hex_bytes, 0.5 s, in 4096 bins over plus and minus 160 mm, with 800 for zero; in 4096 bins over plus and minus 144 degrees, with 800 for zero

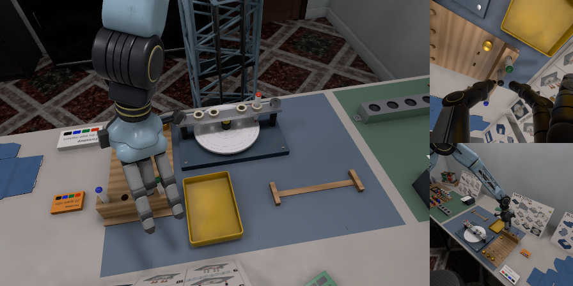R -193 500 322, -19 97 -16, 56 -3 -83, 30, tips 0 -28 176, 30 123 159, 0 26 178, -30 124 157. Base. Camera 620, -4 77 64, 100 6 0

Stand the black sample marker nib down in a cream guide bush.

8347F58CE8047FE7F8CC3800800800800800800800800800800800800800800800
